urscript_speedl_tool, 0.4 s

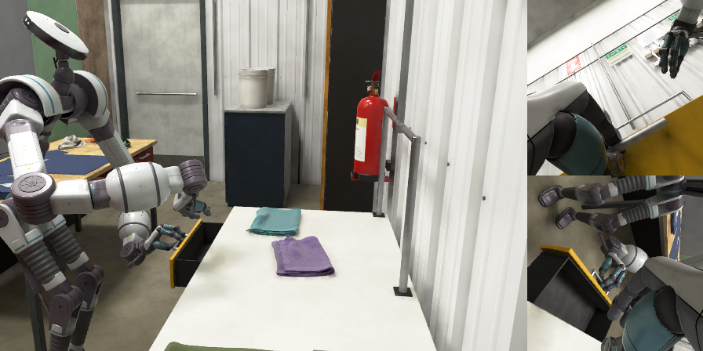R -218 565 1583, 47 62 62, -87 24 42, 25, tips 22 36 153, 30 81 154, 6 81 155. L -336 770 1816, 97 11 -20, -11 99 2, 0, tips 22 -48 151, 29 -64 153, 6 -62 152. Base. Camera 1502, 0 26 97, 100 0 0

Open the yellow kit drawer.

speedl(in_tool([0.000, 0.000, 0.000, 0.00, 0.00, 0.00]), a=5) # right
rq_move(202) # right
set_thumb([0.000, 0.000, 0.000]) # right
set_index([0.000, 0.000, 0.000]) # right
set_middle([0.000, 0.000, 0.000]) # right
speedl(in_tool([0.004, 0.009, -0.059, 0.00, 0.00, 0.00]), a=5) # left
rq_move(255) # left
set_thumb([0.000, 0.000, 0.000]) # left
set_index([0.000, 0.000, 0.000]) # left
set_middle([0.000, 0.000, 0.000]) # left
set_base([0.000, 0.000, 0.000])
